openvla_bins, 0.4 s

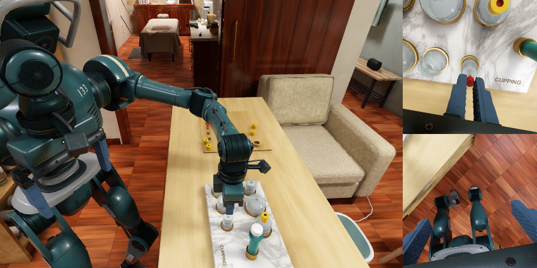R -216 89 408, 0 82 57, -48 50 -72, 110. L 76 202 641, 1 82 57, 0 57 -82, 11. Base. Camera 637, 0 -82 -57

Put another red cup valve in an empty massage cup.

128 128 128 128 128 128 255 128 133 132 128 128 128 17 128 128 128
